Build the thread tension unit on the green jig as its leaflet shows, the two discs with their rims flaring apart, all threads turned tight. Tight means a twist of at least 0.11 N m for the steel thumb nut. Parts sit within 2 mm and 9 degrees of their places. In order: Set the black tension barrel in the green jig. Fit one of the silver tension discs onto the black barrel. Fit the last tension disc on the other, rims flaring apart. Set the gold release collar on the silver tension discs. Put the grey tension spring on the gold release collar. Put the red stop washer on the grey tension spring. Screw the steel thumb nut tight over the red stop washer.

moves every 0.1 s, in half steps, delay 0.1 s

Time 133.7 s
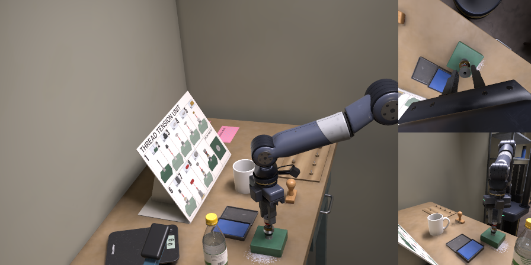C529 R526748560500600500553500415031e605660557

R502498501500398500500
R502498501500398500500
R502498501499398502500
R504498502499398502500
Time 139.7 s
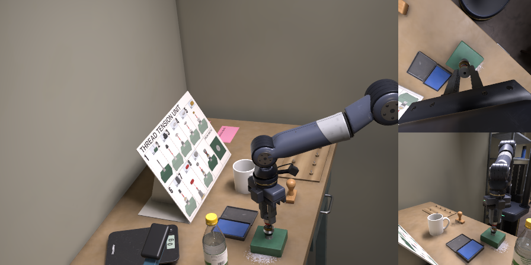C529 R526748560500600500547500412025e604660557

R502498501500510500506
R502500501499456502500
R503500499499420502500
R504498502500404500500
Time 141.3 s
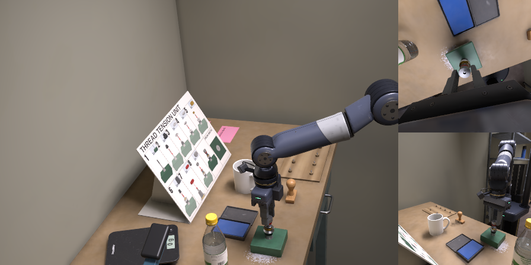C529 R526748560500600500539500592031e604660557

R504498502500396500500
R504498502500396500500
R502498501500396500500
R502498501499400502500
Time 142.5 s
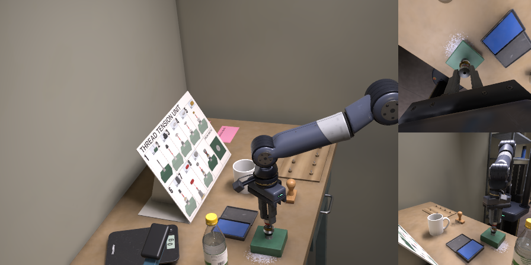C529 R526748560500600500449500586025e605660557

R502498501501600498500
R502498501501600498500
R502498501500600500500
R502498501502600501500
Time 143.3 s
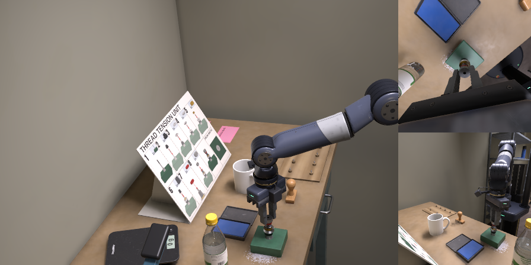C529 R526748560500600500584500555025e604660557

R502498501501590498500
R502498501501578498500
R502498501500566500500
R502498501500554500500
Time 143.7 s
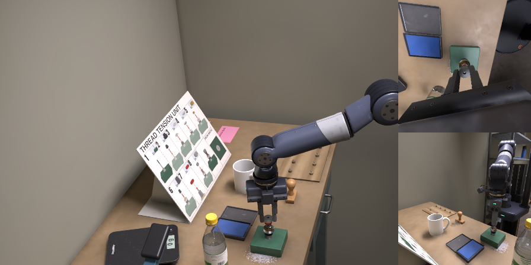C529 R526748560500600500600500491025e604660557

R502498501500540500500
R502498501500530500500
R502498501500518500500
hold
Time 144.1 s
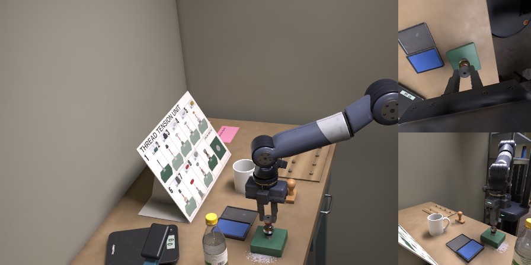C529 R526748560500600500591500459025e604660558

hold
R502498501500522500500
R502498501500542500500
R502498501500542500500
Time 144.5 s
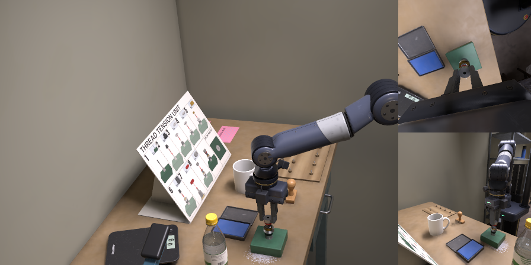C529 R526748560500600500587500451025e604660558

R502498501500534500500
R504498502500520500500
hold
hold
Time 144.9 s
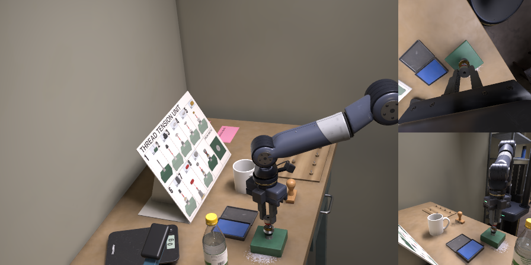C529 R526748560500600499572500431024e604660558

R504498502500472500510
R504498502500440500507
R502498501500418500500
R502498501500406500500
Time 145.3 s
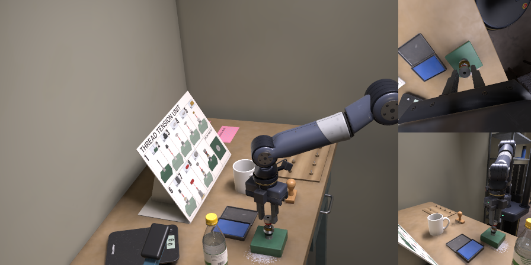C529 R526748560500600500585500448034e604660558

R503500499499402502500
R503500499499400502500
R502498501499402502500
R502498501500400500500
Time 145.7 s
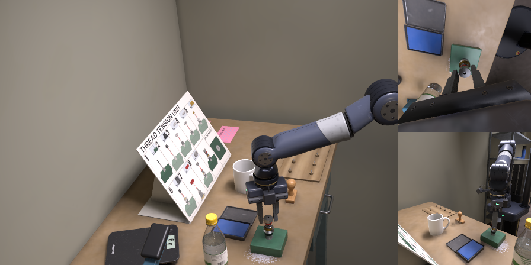C529 R526748560500600500598500519031e604660557

R504498502500402500500
R504498502500400500500
R504498502499400502500
R502498501499404502500
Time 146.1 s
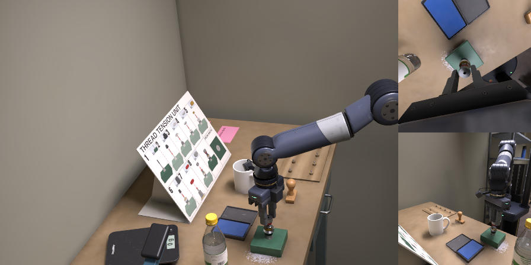C529 R526748560500600500559500581031e604660557

R502498501500414500500
R502498501500432500500
R502498501500460500500
hold
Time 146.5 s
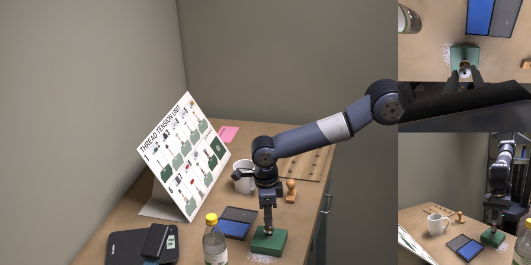C529 R526748560500600500499500600031e605660557

hold
hold
R504498500500524500485
R504498500500548500500
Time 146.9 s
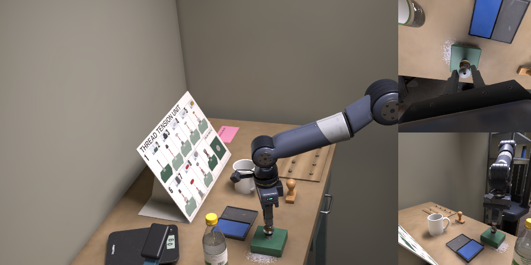C529 R526748560500600500493500600031e604660557

R502498501500556500500
R502498501500556500500
R502498501500556500500
R502498501500556500500
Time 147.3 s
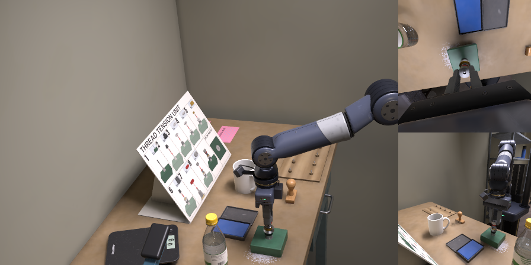C529 R526748560500600500531500595023e604660557

R502498501500546500490
R502498501500536500500
R502498501500520500500
R503498499500508500500
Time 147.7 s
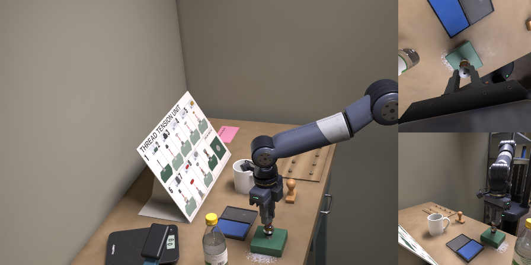C529 R526748560500600500561500579025e604660557

hold
hold
hold
hold
R503498499499500502515
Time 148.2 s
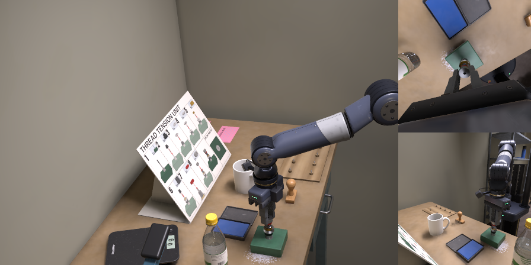C529 R526748560500600500564500577024e604661557

hold
R504498502
hold
hold
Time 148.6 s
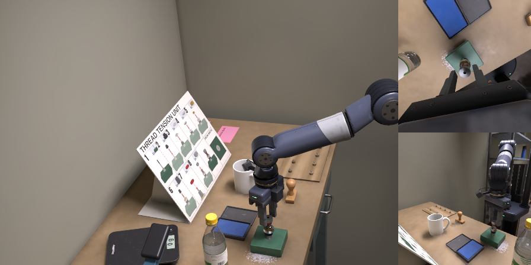C529 R526748560500600500564500577039e605660557

hold
R502490501500500500516
R502476501
R502460501
R506448501
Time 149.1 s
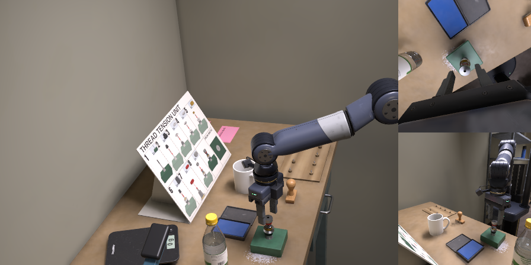C529 R526745560500600500564500577054e605660557

R520436501
R533430501
R545442501
R547460500
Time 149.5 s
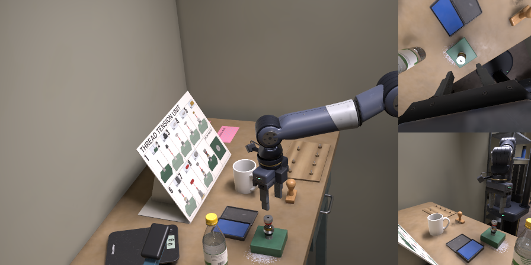C529 R530731560499600500564500577055e611655557

R536478500
R522488500
R511494501
hold
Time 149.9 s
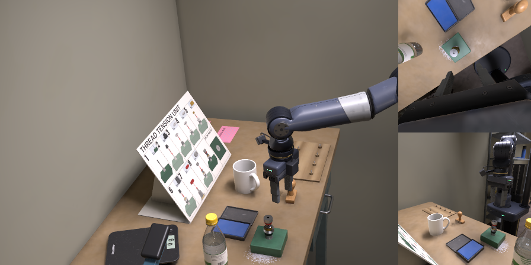C529 R537727560499600500564500577055e619651557

hold
hold
hold
hold
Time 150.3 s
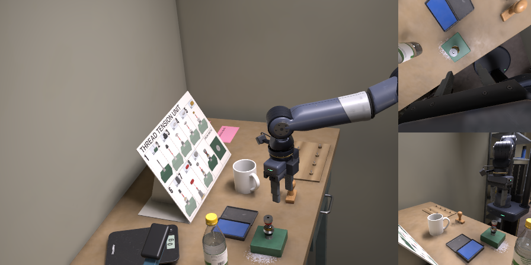C529 R537727560500600500564500577055e619651557

hold
hold
hold
hold
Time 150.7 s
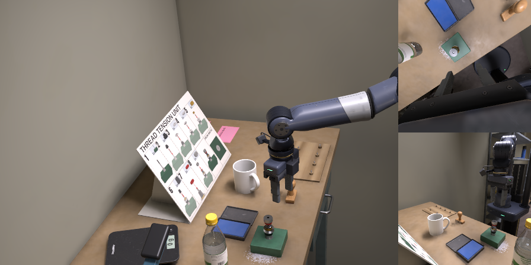C529 R537727560500600500564500577055e619651557

done
